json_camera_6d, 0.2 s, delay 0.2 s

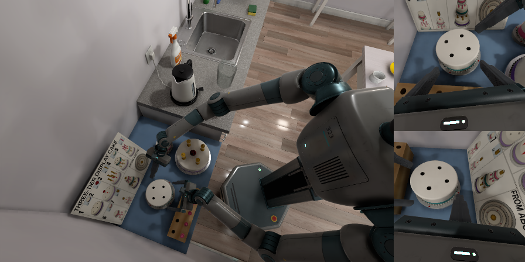R -257 259 1114, -33 83 44, -87 -45 20, 0. L -136 358 1072, -66 21 72, 17 -90 41, 123. Base. Camera 1196, 2 -42 -91
{"right": {"position": [-0.257, 0.259, 1.114], "rotation": [-0.363, 0.320, -0.875, -0.871, -0.451, 0.197], "gripper": 0.000}, "left": {"position": [-0.136, 0.358, 1.072], "rotation": [-0.734, -0.392, -0.554, 0.167, -0.895, 0.414], "gripper": 0.123}, "base": [0.000, 0.000, 0.000]}

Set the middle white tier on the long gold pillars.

{"right": {"position": [-0.264, 0.287, 1.131], "rotation": [-0.362, 0.317, -0.877, -0.866, -0.462, 0.190], "gripper": 0.000}, "left": {"position": [-0.159, 0.365, 1.097], "rotation": [-0.734, -0.391, -0.555, 0.164, -0.895, 0.414], "gripper": 0.123}, "base": [0.000, 0.000, 0.000]}
